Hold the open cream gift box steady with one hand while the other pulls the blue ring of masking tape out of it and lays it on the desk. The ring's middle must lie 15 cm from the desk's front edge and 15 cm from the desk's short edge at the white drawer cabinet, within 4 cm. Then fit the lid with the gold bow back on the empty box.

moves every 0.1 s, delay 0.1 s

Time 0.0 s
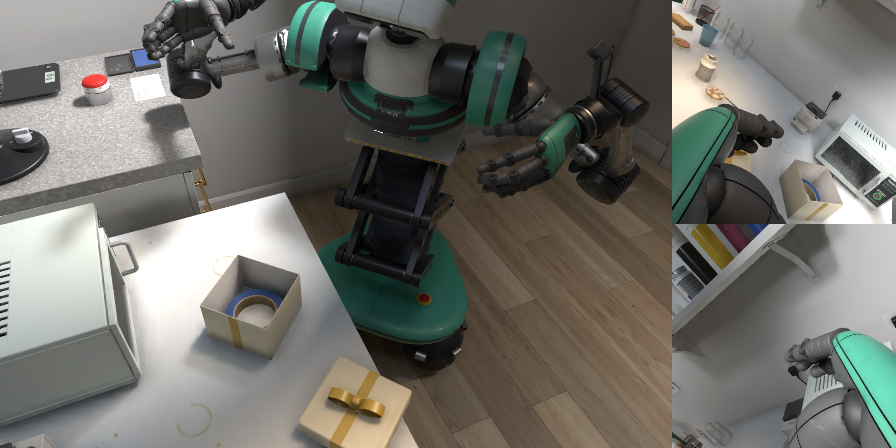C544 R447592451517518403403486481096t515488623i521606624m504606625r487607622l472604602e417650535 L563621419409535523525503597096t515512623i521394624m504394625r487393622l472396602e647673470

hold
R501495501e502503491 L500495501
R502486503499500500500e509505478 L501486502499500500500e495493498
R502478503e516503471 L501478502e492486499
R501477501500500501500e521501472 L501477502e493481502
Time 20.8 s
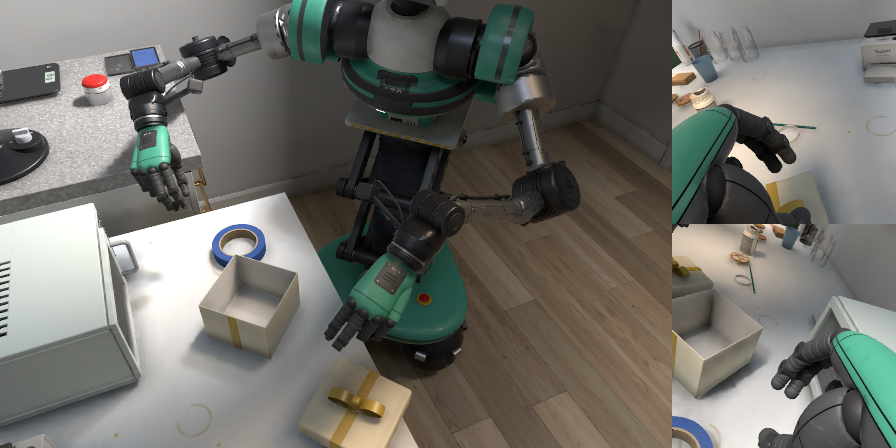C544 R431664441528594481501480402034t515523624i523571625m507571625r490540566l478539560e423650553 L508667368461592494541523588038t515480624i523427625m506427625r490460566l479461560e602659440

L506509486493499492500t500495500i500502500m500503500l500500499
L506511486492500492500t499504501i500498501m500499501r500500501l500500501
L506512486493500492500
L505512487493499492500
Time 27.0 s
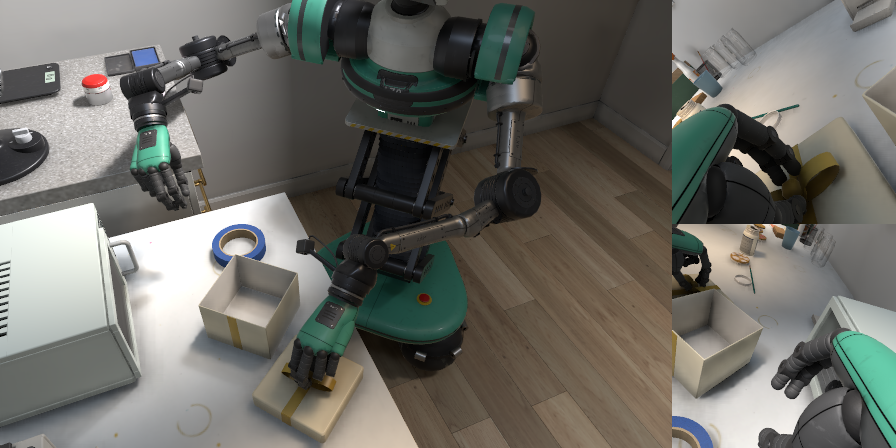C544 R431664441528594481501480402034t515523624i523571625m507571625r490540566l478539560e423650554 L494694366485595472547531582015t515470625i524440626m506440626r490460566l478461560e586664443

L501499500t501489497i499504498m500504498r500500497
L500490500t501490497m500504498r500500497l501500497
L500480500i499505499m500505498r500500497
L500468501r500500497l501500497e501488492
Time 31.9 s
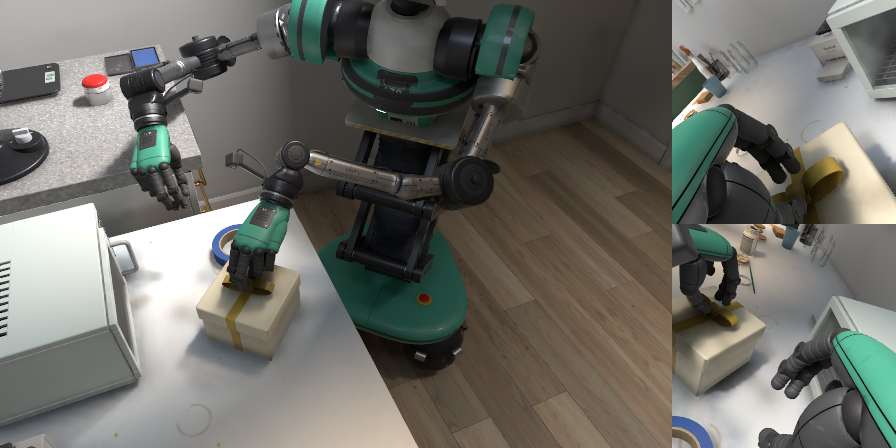C544 R431664441528594481501480402034t515523624i523571625m507571625r490540566l478539560e423650554 L466674400486595473533530589019t515472624i524437626m506437625r490457556l478458550e563659446

L506470505i500489500m500489500r500502506l500501504
L511466509t500505500r500501504l501501503
L515469512t500502500r500501506l501500505
L516476513r500501505
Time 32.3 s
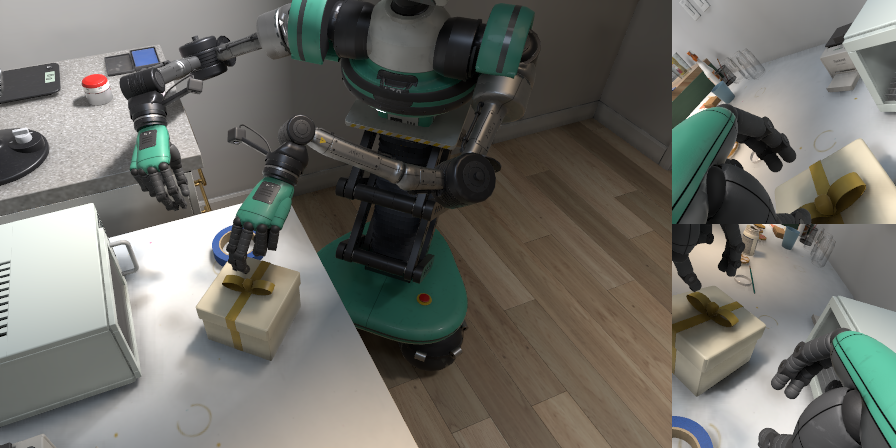C544 R431664441528594481501480402034t515523624i523571625m507571625r490540566l478539560e423650553 L469662402486595473533530589041t515481624i524425626m506425625r490459561l478460555e563656445

R500500500 L513483510r500501503l500500504
L509489507r500500502e505496496
L505494504
hold
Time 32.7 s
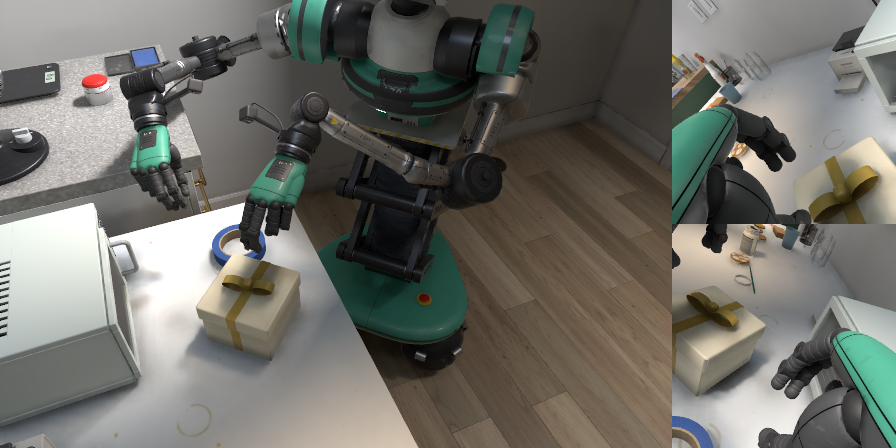C544 R431664441528594481501480402034t515523624i523571625m507571625r490540566l478539560e423650553 L474655406486595473533530589042t515482624i524425626m506425625r490460566l478461559e566655443

L500500500
hold
hold
hold
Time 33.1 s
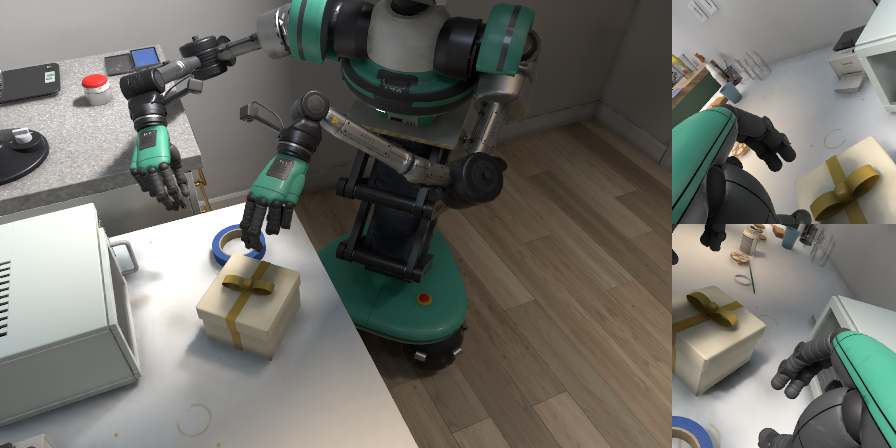C544 R431664441528594481501480402034t515523624i523571625m507571625r490540566l478539560e423650553 L474655406486595473533530589042t515482624i524425626m506425625r490460566l478461560e566655443

hold
hold
hold
hold
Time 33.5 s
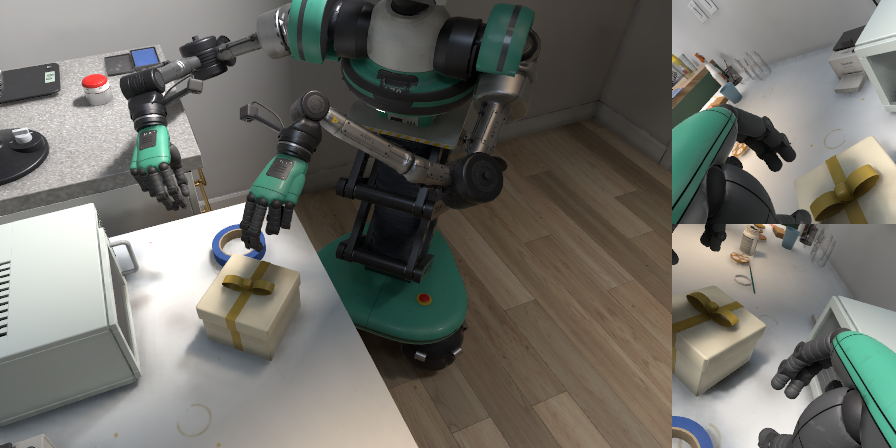C544 R431664441528594481501480402034t515523624i523571625m507571625r490540566l478539560e423650553 L474655406486595473533530589042t515482624i524425626m506425625r490460566l478461560e566655443

hold
hold
hold
hold
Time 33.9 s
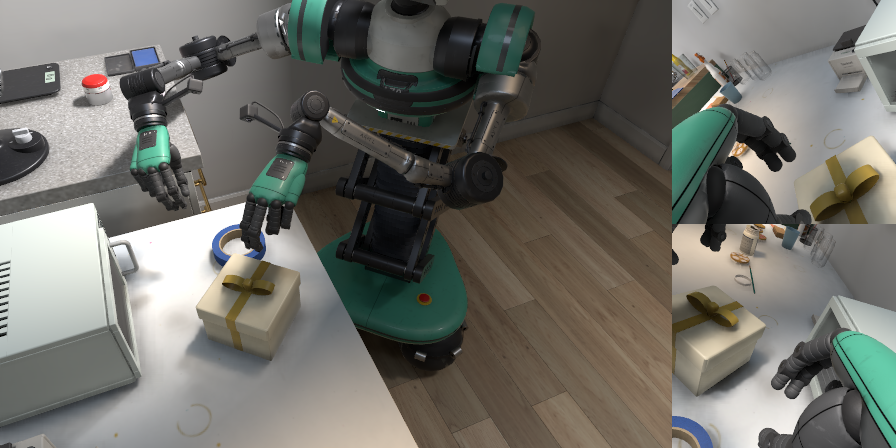C544 R431664441528594481501480402034t515523624i523571625m507571625r490540566l478539560e423650553 L474655406486595473533530589042t515482624i524425626m506425625r490460566l478461560e566655443

done
